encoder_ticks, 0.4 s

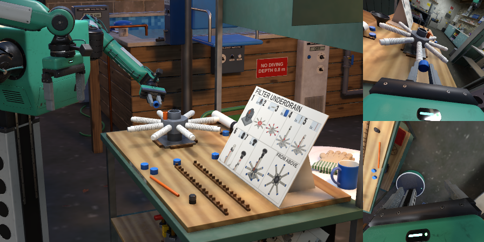R joints -18 128 25 118 -57 76 -142, 459 -350 355, 0 0 -100, 0 -100 0, 110. L joints 84 131 -127 111 -10 62 -114, 213 505 121, 62 -74 -27, -71 -67 22, 26. Torso joints 697. Base. Camera 1386 -1408 698, -46 84 -28, 88 48 -1
1846,3501,2332,3392,1404,2915,434,110,3000,3535,600,3315,1929,2749,745,26,697,0,0,2048

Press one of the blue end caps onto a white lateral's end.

1846,3502,2332,3392,1404,2915,435,110,3076,3566,502,3292,1965,2726,692,0,697,0,0,2048
